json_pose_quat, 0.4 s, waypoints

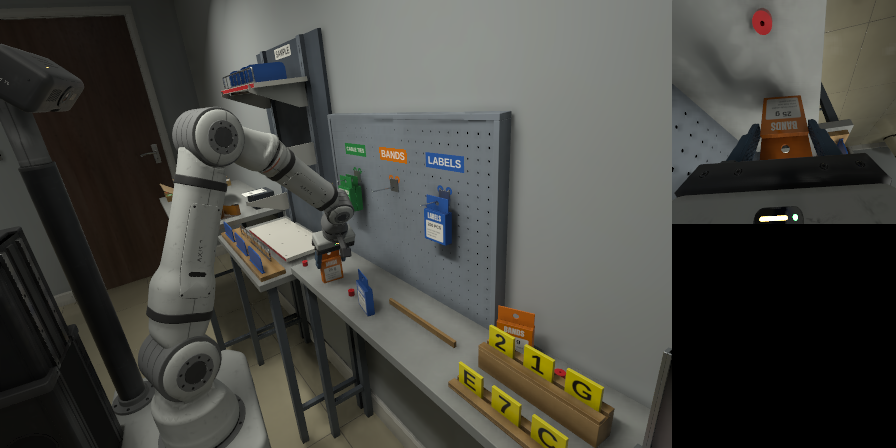R 470 305 67, -1 49 -87, -100 -1 1, 68. Base. Camera 170 -624 543, 32 88 -35, 92 -38 -13
{"arm": {"position": [0.470, 0.305, 0.067], "rotation": [0.177, -0.687, 0.680, 0.184], "gripper": 0.068}, "base": [0.000, 0.000, 0.000]}

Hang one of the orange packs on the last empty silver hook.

{"arm": {"position": [0.470, 0.305, 0.068], "rotation": [0.178, -0.688, 0.680, 0.184], "gripper": 0.062}}
